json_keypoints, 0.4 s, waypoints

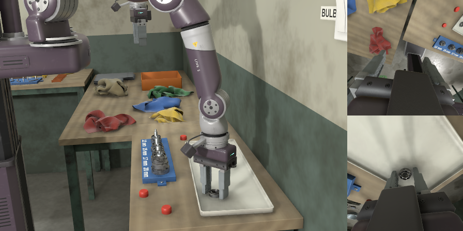R 403 -416 18, 0 0 -100, 58 -81 0, 40. L 361 248 332, 0 1 -100, 0 -100 -1, 94. Base. Camera 82 -1241 473, 25 93 -28, 96 -27 -4
{"right": {"points": [402.8, -415.9, 137.6, 385.2, -391.4, 17.7, 420.3, -440.2, 17.6]}, "left": {"points": [360.2, 247.8, 452.3, 360.7, 191.4, 332.0, 360.7, 305.4, 332.6]}, "base": [0.0, 0.0, 0.000]}

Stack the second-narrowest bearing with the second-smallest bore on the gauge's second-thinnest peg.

{"right": {"points": [403.0, -415.5, 138.5, 391.1, -399.2, 18.6, 414.0, -431.0, 18.4]}, "left": {"points": [361.1, 248.8, 452.2, 360.9, 191.8, 332.2, 361.0, 305.8, 332.2]}, "base": [0.3, 0.4, 0.000]}
